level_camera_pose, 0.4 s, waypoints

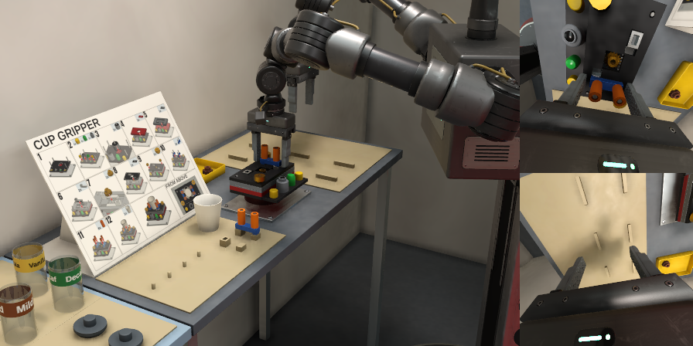R 112 558 1852, 0 100 0, -53 0 -85, 80. L 27 633 1632, 0 100 0, -85 0 52, 70. Base. Camera 728, 0 38 92, 100 0 0
R528639713500600500447500415080 L507658658500600500415500552070 B500500500

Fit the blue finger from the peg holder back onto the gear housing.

L507653658500600500415500552070
